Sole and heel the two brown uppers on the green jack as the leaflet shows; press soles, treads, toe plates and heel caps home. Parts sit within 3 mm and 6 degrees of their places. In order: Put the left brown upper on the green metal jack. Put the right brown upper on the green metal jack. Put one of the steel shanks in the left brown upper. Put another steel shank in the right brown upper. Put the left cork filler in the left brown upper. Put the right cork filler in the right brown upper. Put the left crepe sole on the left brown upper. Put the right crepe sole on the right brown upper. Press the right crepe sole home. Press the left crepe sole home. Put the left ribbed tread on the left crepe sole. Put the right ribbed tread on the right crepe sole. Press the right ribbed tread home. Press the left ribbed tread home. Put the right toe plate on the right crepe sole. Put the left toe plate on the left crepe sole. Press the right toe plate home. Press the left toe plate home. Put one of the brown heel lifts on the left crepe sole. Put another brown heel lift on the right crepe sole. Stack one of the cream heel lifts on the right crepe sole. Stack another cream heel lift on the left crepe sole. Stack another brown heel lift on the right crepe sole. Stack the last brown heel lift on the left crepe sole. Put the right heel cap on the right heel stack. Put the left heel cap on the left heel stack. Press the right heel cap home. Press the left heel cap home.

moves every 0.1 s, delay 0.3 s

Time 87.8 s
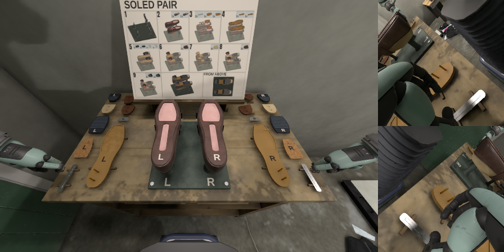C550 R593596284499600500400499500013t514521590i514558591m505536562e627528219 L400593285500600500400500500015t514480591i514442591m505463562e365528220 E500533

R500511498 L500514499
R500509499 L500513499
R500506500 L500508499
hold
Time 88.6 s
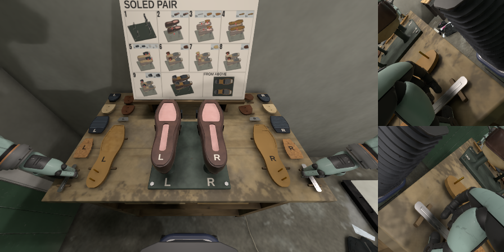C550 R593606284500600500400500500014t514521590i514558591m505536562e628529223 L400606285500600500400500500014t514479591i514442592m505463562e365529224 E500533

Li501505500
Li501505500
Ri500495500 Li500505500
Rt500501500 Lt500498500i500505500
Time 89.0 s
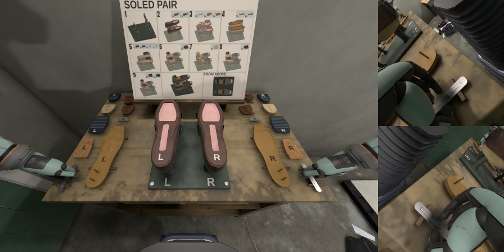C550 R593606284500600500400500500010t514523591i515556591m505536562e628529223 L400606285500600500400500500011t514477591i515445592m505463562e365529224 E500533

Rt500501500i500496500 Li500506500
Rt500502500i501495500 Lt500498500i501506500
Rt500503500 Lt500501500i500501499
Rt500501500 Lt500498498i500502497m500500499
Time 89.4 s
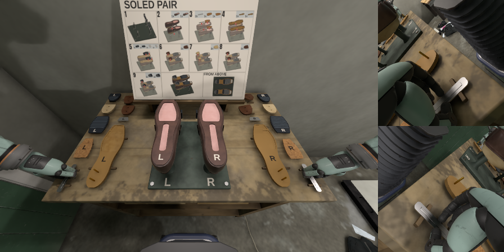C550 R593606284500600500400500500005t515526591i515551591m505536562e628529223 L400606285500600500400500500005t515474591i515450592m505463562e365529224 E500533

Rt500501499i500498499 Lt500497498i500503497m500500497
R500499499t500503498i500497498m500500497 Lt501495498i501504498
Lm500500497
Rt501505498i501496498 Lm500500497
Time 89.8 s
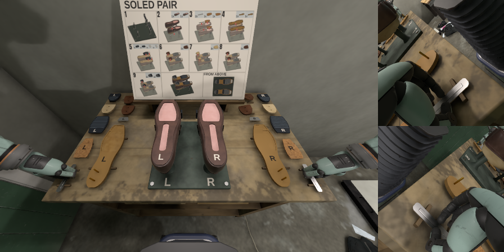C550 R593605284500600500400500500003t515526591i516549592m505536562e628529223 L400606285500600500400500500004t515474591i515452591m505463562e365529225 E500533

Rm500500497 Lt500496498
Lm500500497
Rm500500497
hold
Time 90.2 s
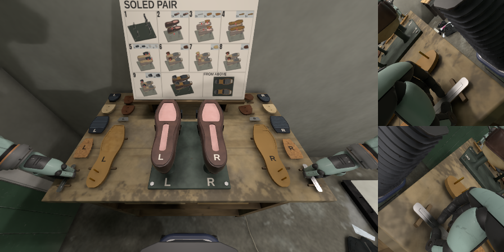C550 R593606284500600500400500500003t515526591i516548592m505536559e627529223 L400606285500600500400500500004t515474591i516452592m505463558e365529224 E500533

R500495499m500500498 L500496499
R500491499 L500491499
R500489499 L500488499m500500499
R500488499m500501499 L500487499
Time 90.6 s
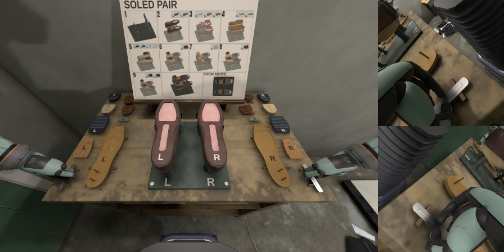C550 R593605284500600500400500500003t515526591i516548592m505536556e628529223 L400606285500600500400500500004t515474590i516452592m505463555e365529224 E500533

R496483500 L504483500
R490478501 L510478501
R480474503499501500500 L520475504
R468473506 L532473506
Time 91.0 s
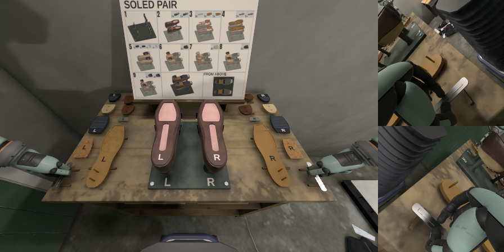C550 R593601284500600500400500500004t515526591i516548592m505537555e627529221 L401601285500600500400500500004t515474590i516452592m505463555e365528223 E500533

R461474508 L540474507499500499500
R458476508 L543476508
R456477508 L544477508
R455478508499500501500 L544478508
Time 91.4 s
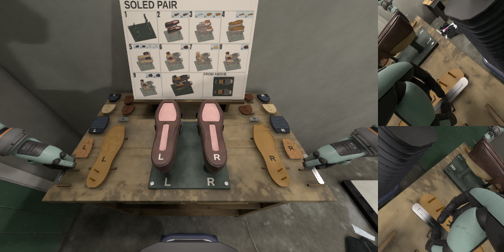C550 R582590286500600500400500501004t515526591i516548592m505537555e627528222 L411590287499600500400499500004t515474590i516452592m505463554e365527223 E500533

R455478507 L545478508500500499500
R455477508500501501500 L545478508
R455478508500501501500 L545478508e514491538
R455479508e484489537 L546478508500501499500e516490539
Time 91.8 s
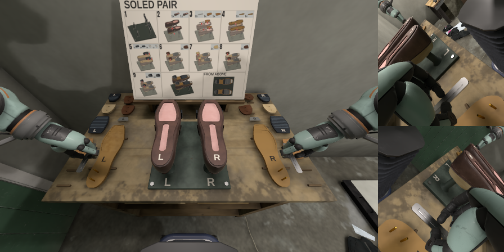C550 R563580290500600498400500500004t515526591i516548592m505537555e626527232 L431581291500600499400500500004t515474590i516452592m505463554e366527233 E500533

R455480508e480486538 L546479508e521490540
R454480508 L546481509500500499500
R453483508499501501500 L547483509
R452486509 L548486508500500499500
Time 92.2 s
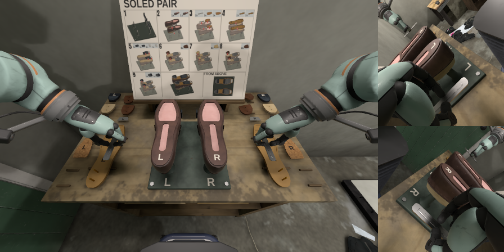C550 R543571294500600498400500501004t515526591i516548592m505537555e621523246 L451571294500600498400500501004t515474590i516452592m505463554e371523249 E500533

R456492508 L544493508
R461500507e471492528 L539500507500500499500e529494529
R474507504 L526507504
R489512501 L511512501
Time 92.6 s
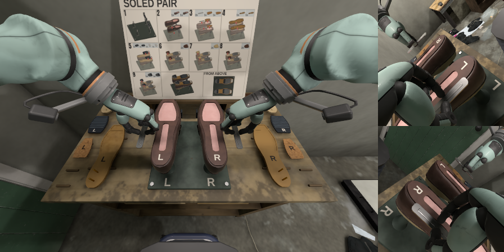C550 R523565298500600496400500502004t515526591i516548592m505537555e610517263 L472565298500600497400500502004t515474590i516452592m505463554e383518265 E500533

R497510500 L503510500
hold
R500500499
hold
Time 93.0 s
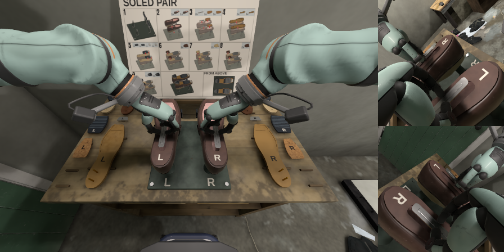C550 R513568299500600497400500502004t515526591i516548592m505537555e602515271 L481569299500600497400500502004t515474590i516452592m505463554e391517274 E500533

hold
R500501499499500500500 L500499499501500499500
R499503499498499500500 L500500498502500497500
R498503499 L499502498502500497500
R499500499499499499500 L499503498502500498500
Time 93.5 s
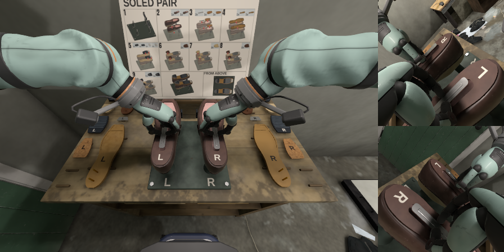C550 R513569299499600497400499502004t515526591i516548592m505537555e602516271 L481569300501600497400501501004t515474590i516452592m505463554e391517274 E500533

L500502499
R500499499500500500500
R500499499
hold
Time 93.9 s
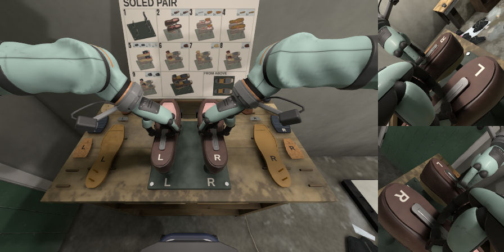C550 R513571299500600494400500501004t515526591i516548592m505537555e601517272 L481571299504600500400504502004t515474590i516452592m505463554e390519273 E500533

hold
Rt500502499i500498499 Lt500498499i500502499
Rt500499500i500501500 Lt500501500i500499500
hold
Rt500498500i500502500 Lt500502500i500498500
Rt499495500i499507500m500500502 Lt499505500i499493500m500500502
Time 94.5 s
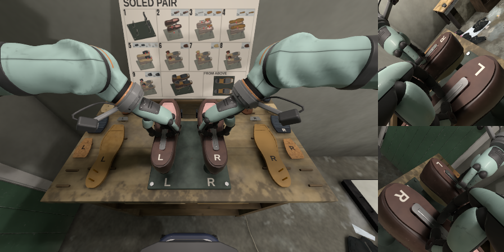C550 R513571299500600494400500501004t515526591i516548592m505537555e601517273 L481571300504600500400504502004t515474590i516452592m505463554e390519273 E500533

Ri499507500m500499505 Li499492500m500500505
Rt500497500i499506500m500499506 Lt499502500m500501506
Rm500500505 Lm500500505
Rm500500503 Lm500500503
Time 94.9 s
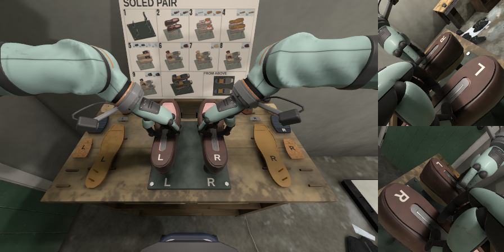C550 R513571299500600494400500501007t515524591i516551592m505537555e601517273 L481571300504600500400504502007t515476590i515449592m505463555e389519273 E500533

Rm500500502 Lm500500502
hold
Lm500500501
hold
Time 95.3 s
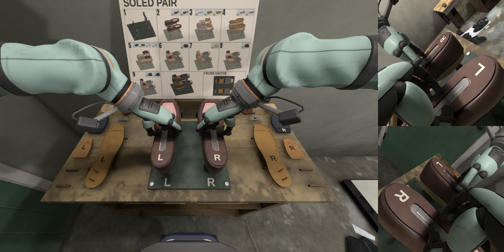C550 R513571299500600494400500501012t515521591i515557592m505537562e601517273 L481571300504600500400504502012t514478590i515443592m505464561e390519273 E500533

hold
R500494499 L500494499
R500489499 L500489499
R500490498 L500490498
hold
L500498499
hold
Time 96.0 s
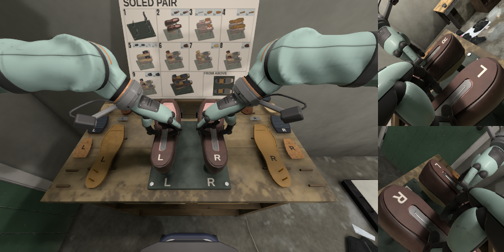C550 R513569299500600494400500501012t515521591i515557592m505536562e601516272 L481569300504600500400504502012t514478590i515443592m505464562e390518273 E500533

R500498499t499499500i499501500 Lt500501501i500499500
R502490499t499494500i499506500 L497491499t499507500i499494499
R506481499t497489501i498512500 L494481499t498512501i498488500
R520481500501500500500t499488502i499513502 L480480501t498513502i498487502
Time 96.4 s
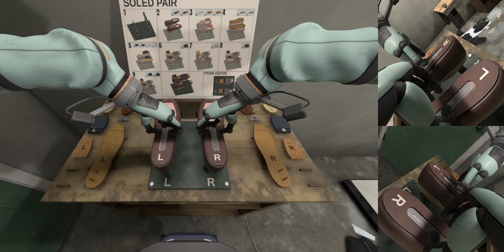C550 R513568299500600494400500501012t515521591i515557592m505536562e601516272 L481568300504600500400504502012t514478590i515443592m505464562e390518273 E500533

R537487502t499491501i499509501 L463487503500499500500t499509502i499491502e480502478
R547496504t500495501 L452497504500498501500t500505501
R551505504501501500500e525510473 L448506504
R552511504 L447512505499499501500
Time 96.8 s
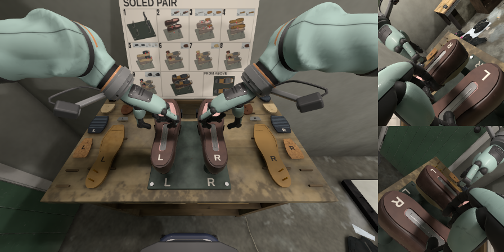C550 R517562300500600495400500501026t513512592i513567592m505536562e604515268 L477562300504600500400504501027t513488591i513433592m505464562e387517269 E500533

R552514504501500499500 L447515505499498502500
R551517504 L448517505500498502500
R550518504 L449518505
R550519504501501499500 L449519505500499502500
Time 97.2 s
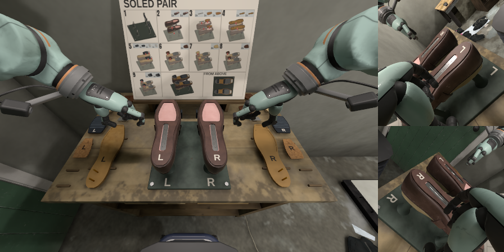C550 R538564302499600497400499502033t513508593i513571593m505536562e616520256 L455565303504600500400504499034t513492592i513429593m505464562e375521256 E500533

R550520504 L449520505500498502500
R541517503501500499500 L459516503
R527511501 L472511502500499501500
R520508501 L479508502
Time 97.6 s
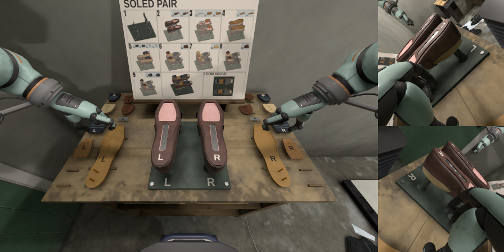C550 R560572304499600498400499502033t513508593i513571593m505536562e622525245 L432573306503600500400503497034t513493592i513429593m505464562e369526246 E500533

R519507501 L481507501500499501500
R518507501e503508499 L481507501
R517506501e504514500 L482506501
R516507500501500500500e504514499 L484506501500499501500
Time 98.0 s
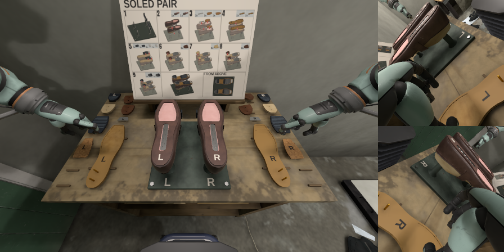C550 R574578305500600499400500502033t513508593i513571593m505536562e624527241 L418579307502600500400502495034t513493592i513429593m505464562e368527241 E500533

R514507501e503513499 L486506501e497509502
R514506501e503512500 L486506501500500501500e497513503
R514506500e502512500 L485507500e496515502
R513507500e502511500 L486507500e497514501
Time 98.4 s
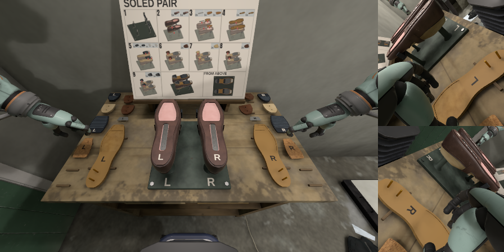C550 R582582306500600499400500502033t513508593i513571593m505536562e626531239 L410582308501600500400501494034t513493592i513429593m505464562e367528240 E500533

R513510500e502509501 L486509500500499500500e498511500
R512512500e501506501 L488511500
R508508500e501505500 L492509500
R503503499 L497504499500500501500
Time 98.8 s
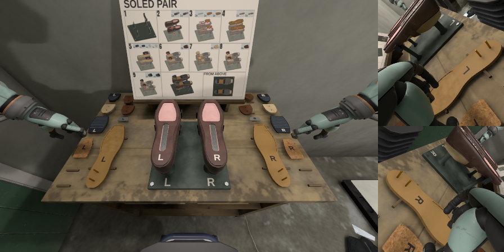C550 R588585306500600499400500502033t513508593i513571593m505536562e627535238 L404586309500600500400500494034t513493592i513429593m505464562e366533240 E500533

hold
hold
R499507499501501500500 L500506499
R498515499 L500514499
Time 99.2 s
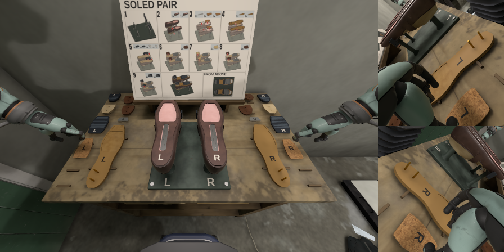C550 R592589307500600499400500502033t513508593i513571593m505536562e627537238 L400590309500600500400500493034t513493592i513429593m505464562e365535240 E500533

R498519499 L500519499
R498521499 L500520499500499500500
R499519499 L500518499
R500515499 L501515498
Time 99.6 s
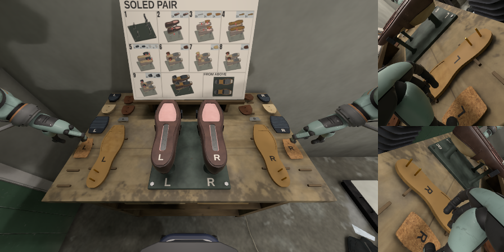C550 R591593307500600500400500503033t513508593i513571593m505536562e628538239 L400593310500600500400500493034t513493592i513429593m505464562e365536240 E500533

R500513499 L501513499
R500511499 L500512499
R500507499 L500507499
hold
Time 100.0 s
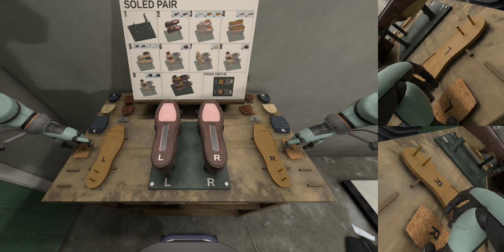C550 R591602307500600500400500503033t513508593i513571593m505536562e628542240 L401602309500600500400500492034t513493592i513429593m505464562e365539241 E500533

hold
hold
Rt500505497i500495498 Lt500494498i500505498
hold
